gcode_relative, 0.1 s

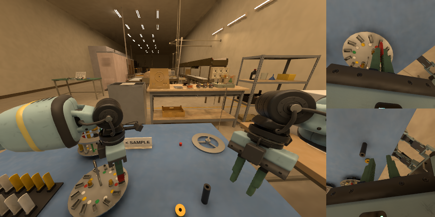R 413 -217 155, -12 24 -96, -87 -49 -1, 28. L 508 131 110, 0 0 -100, -90 -43 1, 5. Base. Camera 228 -4 433, 94 -4 -35, -5 -100 0

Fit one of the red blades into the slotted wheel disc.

T2 G91 G1 X0.0 Y-0.2 Z-2.6 A0.0 B0.0 C0.0 S0.0
